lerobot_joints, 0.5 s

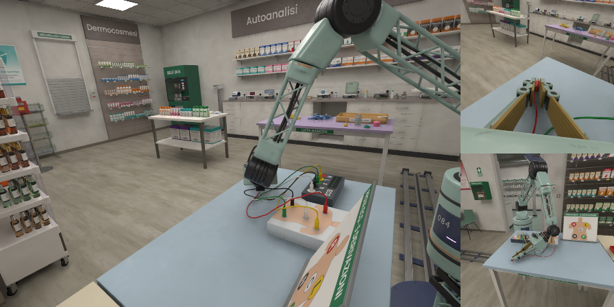R joints -6 54 103 -72 67 -25, 797 -221 26, -2 -88 -47, -100 2 0, 10. Torso joints 89. Camera 849 729 451, 7 -95 -30, -100 -5 -6
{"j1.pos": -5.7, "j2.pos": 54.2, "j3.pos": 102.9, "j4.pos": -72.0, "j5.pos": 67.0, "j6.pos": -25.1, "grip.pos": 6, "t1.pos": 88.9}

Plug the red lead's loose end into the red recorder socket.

{"j1.pos": -3.3, "j2.pos": 47.5, "j3.pos": 105.0, "j4.pos": -65.8, "j5.pos": 61.6, "j6.pos": -31.6, "grip.pos": 0, "t1.pos": 89.0}
